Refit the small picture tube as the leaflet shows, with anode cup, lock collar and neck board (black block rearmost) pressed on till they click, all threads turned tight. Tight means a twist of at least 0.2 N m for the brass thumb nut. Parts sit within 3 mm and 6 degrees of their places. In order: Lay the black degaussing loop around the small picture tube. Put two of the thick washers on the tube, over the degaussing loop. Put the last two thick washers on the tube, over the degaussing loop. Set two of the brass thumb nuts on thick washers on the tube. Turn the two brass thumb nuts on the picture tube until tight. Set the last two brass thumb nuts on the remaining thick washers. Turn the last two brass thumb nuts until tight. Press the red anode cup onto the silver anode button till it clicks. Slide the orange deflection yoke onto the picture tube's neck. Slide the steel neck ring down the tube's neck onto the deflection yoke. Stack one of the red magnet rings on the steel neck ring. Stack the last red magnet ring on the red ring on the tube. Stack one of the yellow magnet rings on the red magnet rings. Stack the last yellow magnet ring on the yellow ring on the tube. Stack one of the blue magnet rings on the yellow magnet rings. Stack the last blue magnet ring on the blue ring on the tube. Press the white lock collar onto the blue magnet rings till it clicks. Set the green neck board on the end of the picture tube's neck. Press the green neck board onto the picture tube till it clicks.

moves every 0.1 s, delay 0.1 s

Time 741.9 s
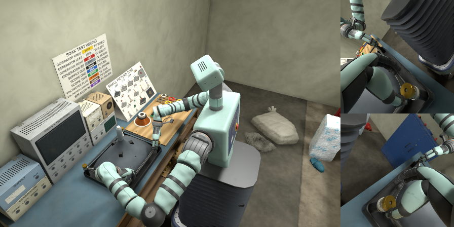C539 R485745486499600500474500403056t503502603i520571606m506570606e532726561 L450744422500600500439500421052t502494603i520430605m505429605e488701357

R513497505t512510501e508503505 Lt515497501
R503498517t506508500 Lt516497501
R482499518t499502500 Lt519496501
R471499509t496499500 Lt521496501
R479498491 Lt522495501
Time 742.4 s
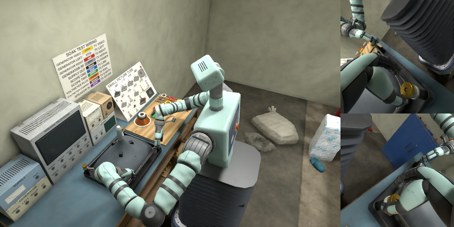C539 R483745490500600500474500403048t516510604i520571606m506570606e532725563 L450744422500600500439500421052t504494603i520430605m505429605e488701357

R495498482 Lt522494500
R509497489 Lt522494500
R515497498 L506499498t523493500
R514498501e506505501 Lt524493500
R512498499t507500501 Lt519489499
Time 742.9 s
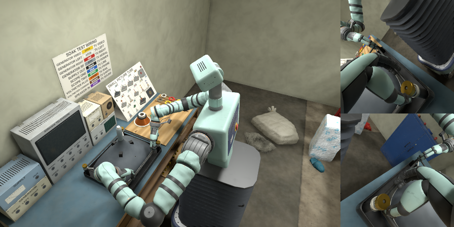C539 R482745486500600500474500403049t505509604i520571606m506570606e531725561 L449744421500600500439500421056t517497604i520430605m505429605e489701357

Rt512500501 Lt508489499
Rt515502502 Lt501494499
Rt516505501 Lt487502501
Rt516507501 Lt485504501
R504498502t510501501i500496500m500495500 L499498496t484499501i500504500m500505500
